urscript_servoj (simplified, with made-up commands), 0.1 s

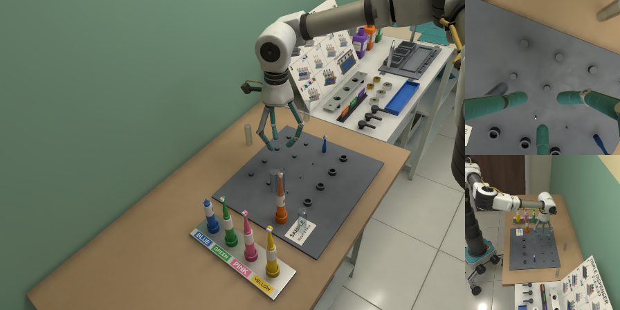R joints 80 113 -98 90 -86 73 -64, 226 -682 976, 0 0 -100, -76 -65 0, 42, tips 0 -28 199, 23 14 199, -24 14 199. Torso joints 469. Base. Camera 283 50 1610, 8 -74 -67, -99 0 -11
servoj([1.3883, 1.9698, -1.7057, 1.5692, -1.5004, 1.2654, -1.1248])
rq_move(194)
set_thumb([0.000, -0.028, 0.199])
set_index([0.023, 0.014, 0.199])
set_middle([-0.024, 0.014, 0.199])
set_torso([0.469])
set_base([0.000, 0.000, 0.0000])

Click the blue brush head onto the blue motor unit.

servoj([1.4057, 2.0865, -1.7869, 1.5180, -1.4692, 1.2126, -1.3058])
set_middle([-0.024, 0.013, 0.199])
set_torso([0.468])
set_base([0.000, 0.000, 0.0001])
